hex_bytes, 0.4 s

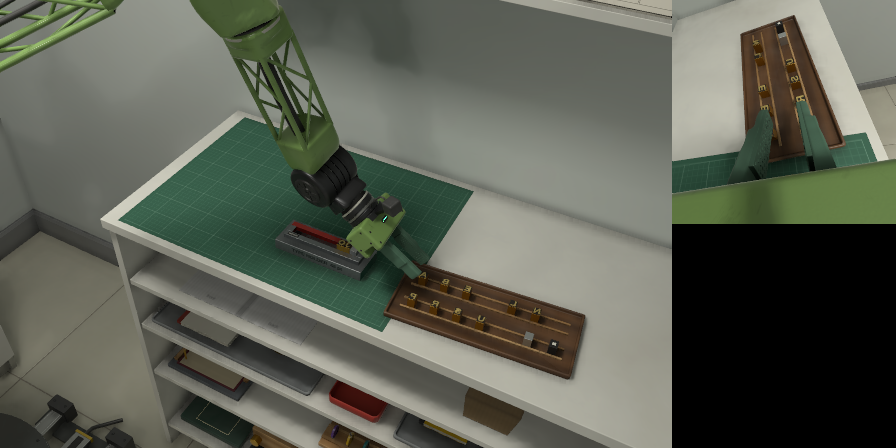R 161 849 862, 72 59 -37, -45 0 -89, 30. Base. Camera 924, 1 65 76, 100 -1 0

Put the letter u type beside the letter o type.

A6D8ACB8D8457ED7DDB61800800800
